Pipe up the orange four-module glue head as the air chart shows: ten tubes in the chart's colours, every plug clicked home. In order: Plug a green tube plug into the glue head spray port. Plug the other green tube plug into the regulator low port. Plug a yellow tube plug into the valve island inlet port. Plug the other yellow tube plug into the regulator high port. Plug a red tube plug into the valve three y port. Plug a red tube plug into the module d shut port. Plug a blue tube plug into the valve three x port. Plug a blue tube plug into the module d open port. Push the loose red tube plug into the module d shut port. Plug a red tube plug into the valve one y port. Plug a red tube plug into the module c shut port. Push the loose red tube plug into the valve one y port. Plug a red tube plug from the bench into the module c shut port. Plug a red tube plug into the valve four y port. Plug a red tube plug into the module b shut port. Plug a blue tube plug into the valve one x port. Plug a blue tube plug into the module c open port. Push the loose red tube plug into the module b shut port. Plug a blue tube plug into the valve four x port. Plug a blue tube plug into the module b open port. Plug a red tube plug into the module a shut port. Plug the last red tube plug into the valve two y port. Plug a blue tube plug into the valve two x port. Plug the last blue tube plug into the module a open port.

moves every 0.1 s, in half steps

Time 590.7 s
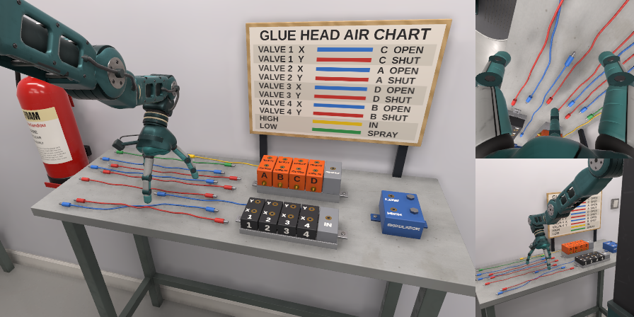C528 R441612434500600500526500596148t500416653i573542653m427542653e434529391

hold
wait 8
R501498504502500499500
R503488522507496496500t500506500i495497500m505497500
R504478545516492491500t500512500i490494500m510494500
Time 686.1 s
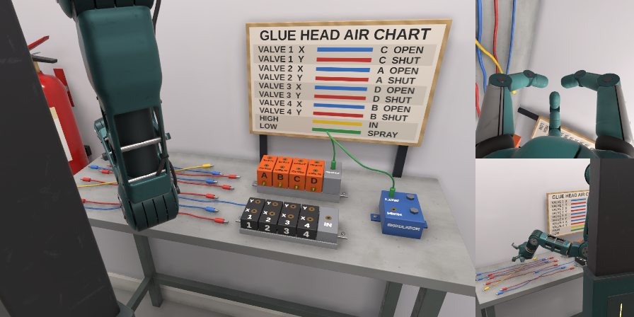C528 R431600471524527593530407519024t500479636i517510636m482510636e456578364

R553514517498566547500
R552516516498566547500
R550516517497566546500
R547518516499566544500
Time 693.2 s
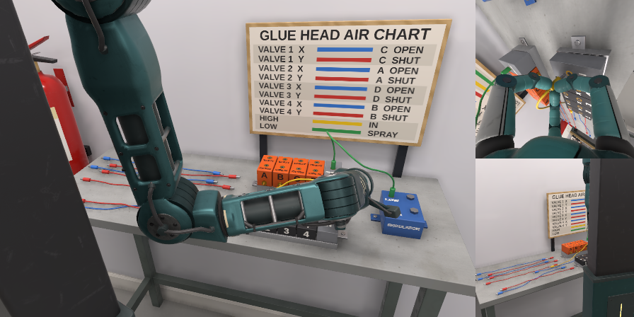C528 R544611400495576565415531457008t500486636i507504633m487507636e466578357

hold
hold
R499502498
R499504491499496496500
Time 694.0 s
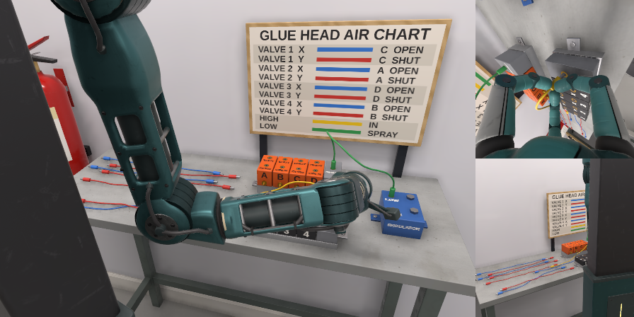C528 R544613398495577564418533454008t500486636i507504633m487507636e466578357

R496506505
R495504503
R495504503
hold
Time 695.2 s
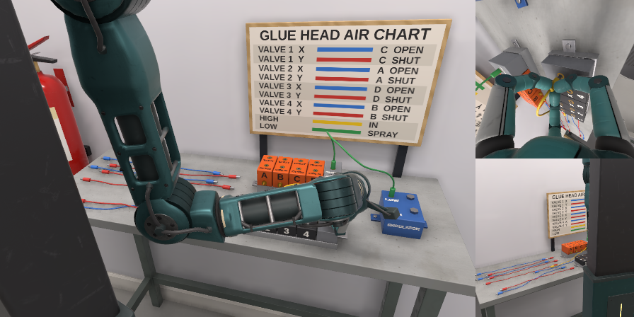C528 R543614397496581559418531452007t500486636i507504633m487507636e466578357

R501504494487500499500
hold
hold
hold
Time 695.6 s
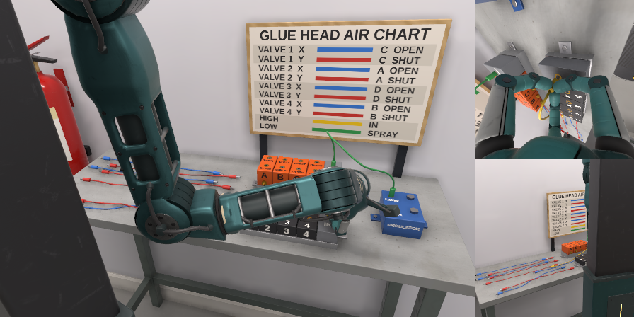C528 R544614396496584554418528450007t500486636i506504632m487507636e466578357

hold
R499506503488504501500t500506496i496498497m510494493
R501508504479506502500t500511493i491495493m515491488
R499506506477504501500i491495492m516490487
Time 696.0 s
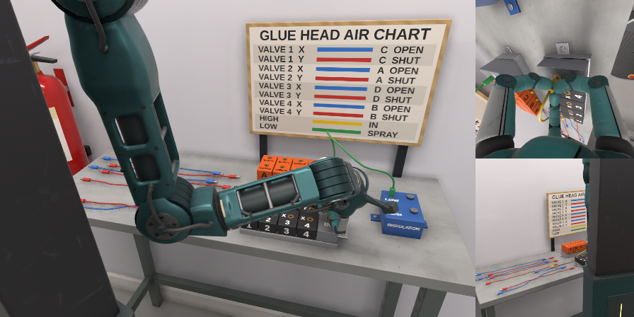C528 R544615397497588547417523450006t500487636i506503632m487507636e465578357

R499506503476502500500t500509495i493496495m513493491
R500504500474500498500t500503498i498499499m505497497
R501502497474500498500t500499500i501500501m499500500
R500500500480496499500t500498500i502501501
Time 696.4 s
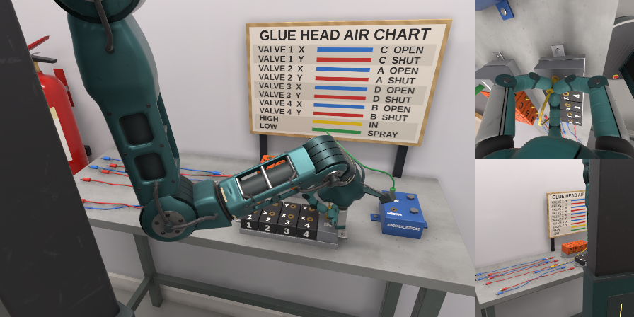C528 R544615396498595531417516447007t500486636i505503631m487508636e466578358

R499500503487490502500t500498500i503502501m498501500
R501496504489486502500t500497500i503502501m498501500
R501496504489486502500t500497499i503502500m497502499
R499496506488486501500
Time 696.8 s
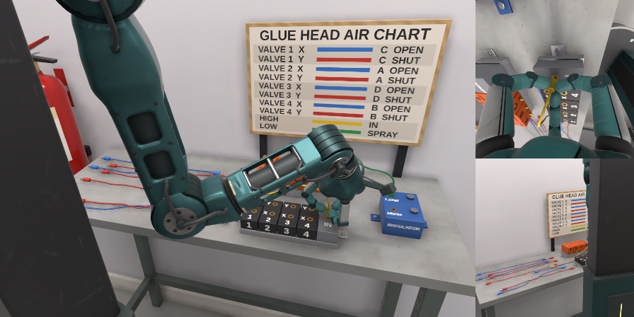C528 R543615397494597523422510438014t500482636i509505632m484509636e470578359

R499496506490486500500t500499500i505503501m499501500
R499494506491486501500i505503503
R501494504491488501500i505503504
R501496502494492502500i504502503
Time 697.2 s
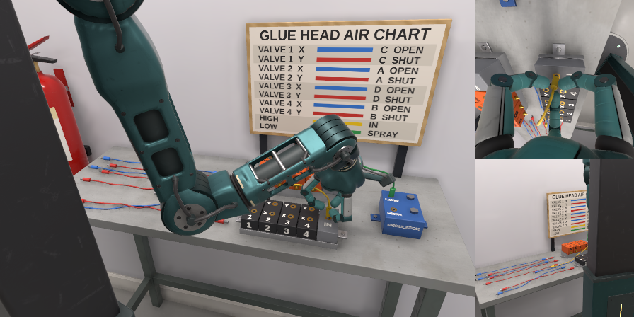C528 R543614397492599515428505431019t500482636i514508635m484509636e473577360

Rt500499501
Ri502501501
Rt500503501i498499501m502499501
Rt500505500i496498501m504498501
Rt500505499
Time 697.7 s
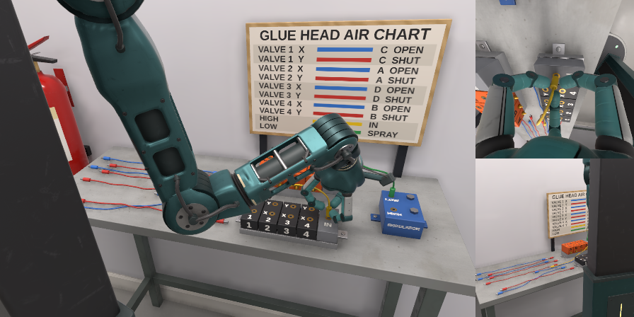C528 R543614397492599515428505431017t500484637i514508637m485509637e474577361

Rt500505500i495497500m505497500
Rt500504500i495497500m505497500
Rt500499500i495497499m501500499
Rt500500499i499499499m502499498
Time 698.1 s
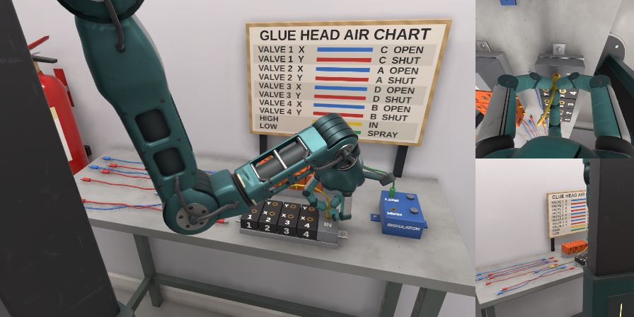C528 R543614397492599515428505431009t500487637i510506638m488507638e474577361

Rt500505496i493496494m508495494
Rt500510493i489494490m513492490
Ri488493490
Rt500509494
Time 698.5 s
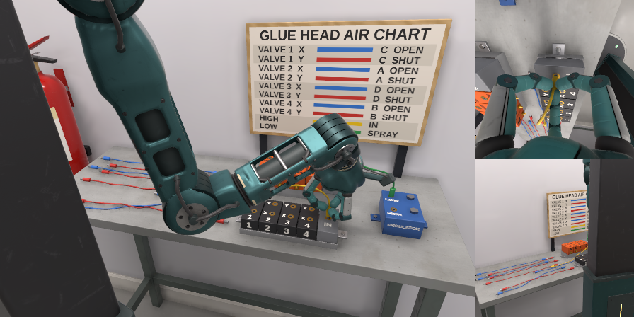C528 R543614397492599515428504431007t500488636i510506637m489506636e474577360

R499504503
R499508503
R498512501t500509494i487492489m512493491
R499516503t500510493i486492488m514492490
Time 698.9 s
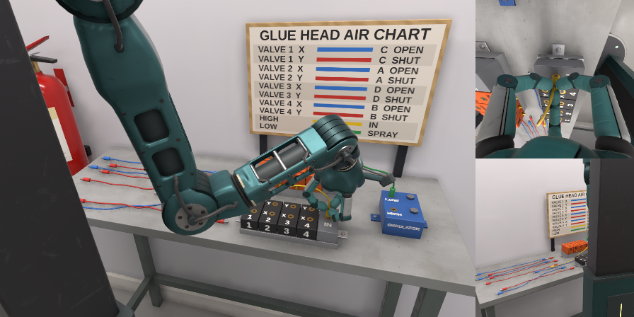C528 R543614397492599515428505431007t500488636i510506636m489506636e474577360

R499520503t500511492i485491487m515491488
R499522503t500512492i484491486m516490487
R498524504i484491487
R498524504
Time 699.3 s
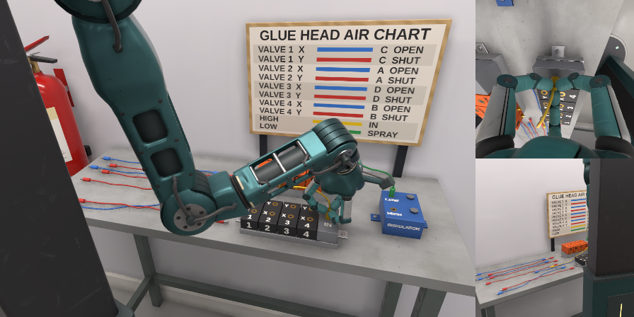C528 R543616397492599515428505431007t500488635i510505635m489506636e474577360

R498522504
R498526504
hold
hold
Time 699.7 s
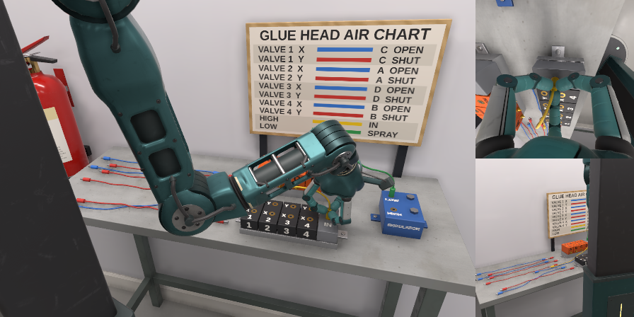C528 R543616397493599516428506431007t500488635i510506635m489506635e473577360

R498514501t500514490i482489485m519489484
R500502500t500512492i484491488m517490487
R500500500t500504497i494497496m506496496
Rt500499500i500500499m500500499
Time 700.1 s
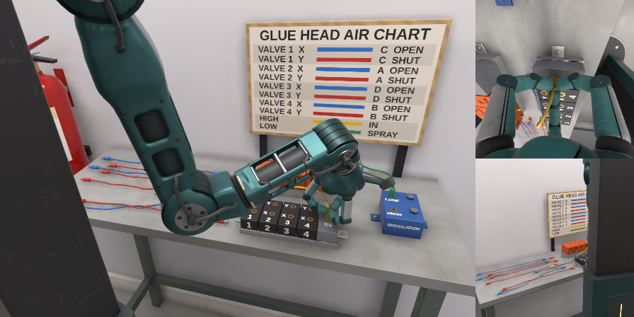C528 R543616397492599515428505430007t500488635i510505635m489506636e474577360

R498502501500500500500t500498500i501501500m499501500
Rt500498500i502501500m498501500
Rt500498500i503501500m498501500
Rt500494501i506504500m495503500
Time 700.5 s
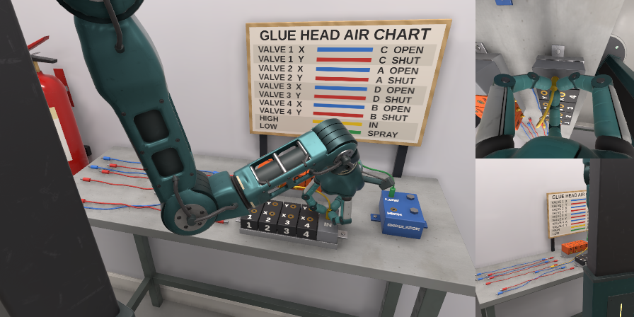C528 R543616397492599515428505430012t500485635i511506635m487507636e474577360

Rt500493501i506504501m495503500
Rt500495500i506503501
Rt500498500
R500498500t500499500i503502500m498501500
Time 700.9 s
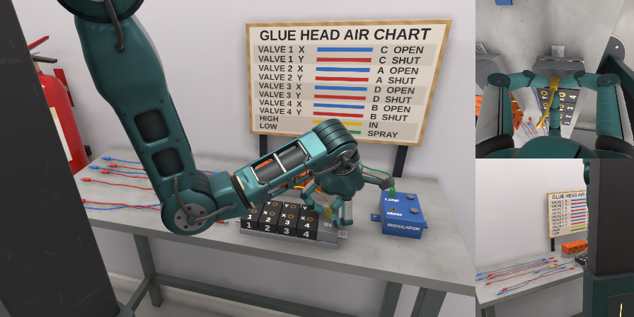C528 R543616397492599515428505430024t500479636i517510636m482510636e473577360

R500490500t500494500i507504500m494504500
R500480500t500488502i511506502m489506502
R500464500t500486507i514508510m485508510
R500448500t500486512i513507512m488507511
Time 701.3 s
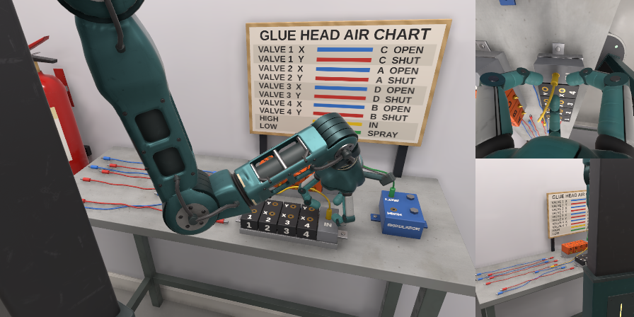C528 R543612397492599515428505430046t500468638i527516639m473516639e474577361

R500434500m491505510
R501428502m496502504
R501426502t500497503
R500424500t500497502
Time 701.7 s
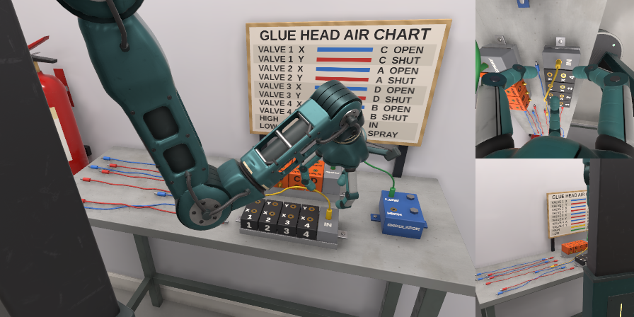C528 R543598397492599515428505431065t500459649i536521648m464521648e480576362

R500424500498494497500t500500499
R498428501496488493500t500501498
R486452507498478494500
R470480516503466493500
